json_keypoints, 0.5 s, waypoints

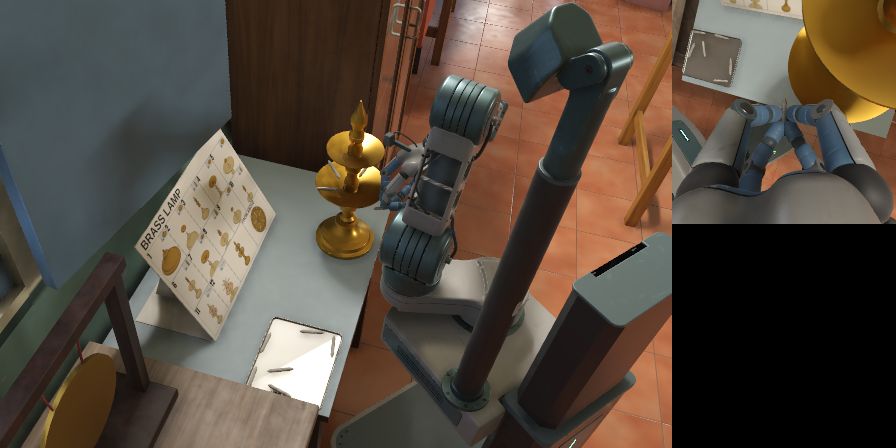R 381 2 222, 15 45 -88, 21 -88 -42, 9, tips 0 -17 157, 17 0 158, 0 11 155, -11 0 154. Base. Camera -376 748 1217, 55 -43 -72, -56 -83 7
{"arm": {"points": [362.2, -52.2, 327.2, 377.7, 14.5, 227.7, 383.8, -10.9, 215.7], "thumb": [0.0, -16.8, 157.4], "index": [16.9, 0.0, 157.5], "middle": [0.0, 10.9, 154.8], "ring": [-10.7, 0.0, 154.4]}, "base": [0.0, 0.0, 0.000]}

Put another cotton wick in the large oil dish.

{"arm": {"points": [390.0, -71.3, 343.9, 430.2, -22.0, 241.8, 430.9, -40.8, 234.9], "thumb": [0.0, -17.1, 157.7], "index": [16.9, 0.0, 157.6], "middle": [-0.5, 6.4, 152.5], "ring": [-5.8, 1.0, 151.9]}}
